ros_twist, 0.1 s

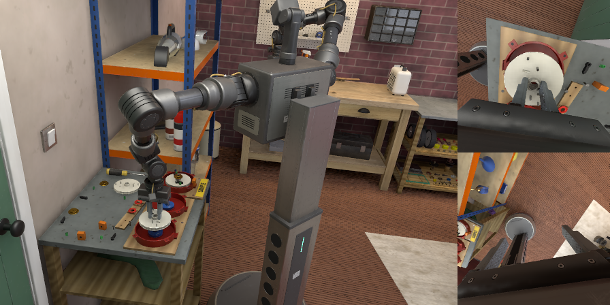R 411 -343 452, 0 0 -100, 0 -100 0, 110. L 126 535 101, 0 0 -100, 73 68 0, 24. Base. Camera -910 1109 949, 67 -60 -44, -63 -77 7

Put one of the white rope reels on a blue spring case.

right_twist: {linear: {x: 0.000, y: 0.000, z: 0.000}, angular: {x: 0.00, y: 0.00, z: 0.00}}
right_gripper: {position: 0.110}
left_twist: {linear: {x: 0.000, y: 0.000, z: -0.012}, angular: {x: 0.00, y: 0.00, z: 0.00}}
left_gripper: {position: 0.014}
cmd_vel: {linear: {x: 0.000, y: 0.000}, angular: {z: 0.00}}
